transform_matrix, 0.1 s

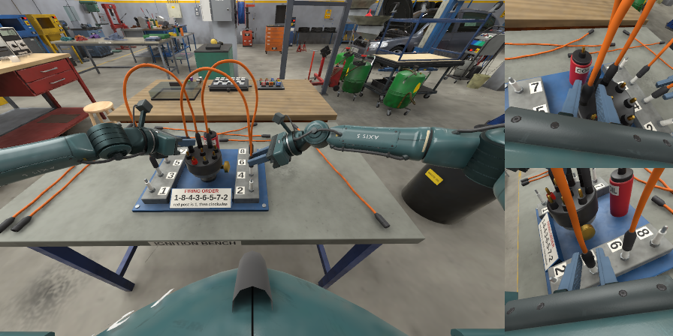R 533 -3 114, 19 81 -55, 97 -24 -1, 24. L 565 207 163, 75 -43 -50, -50 -87 1, 24. Base. Head 0 43. Camera 112 0 466, 73 0 -68, 0 -100 0
right matrix: 0.139 0.972 0.191 0.533 0.535 -0.236 0.811 -0.003 0.833 -0.011 -0.553 0.114; gripper: 0.024
left matrix: 0.433 -0.497 0.752 0.565 -0.242 -0.868 -0.434 0.207 0.868 0.006 -0.496 0.163; gripper: 0.024
base: 0.000 0.000 0.000
head: 0.001 0.750

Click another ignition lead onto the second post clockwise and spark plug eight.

right matrix: 0.140 0.972 0.190 0.532 0.536 -0.236 0.811 -0.004 0.832 -0.012 -0.554 0.112; gripper: 0.030
left matrix: 0.435 -0.495 0.752 0.564 -0.242 -0.869 -0.432 0.208 0.867 0.006 -0.498 0.162; gripper: 0.030
head: -0.001 0.750
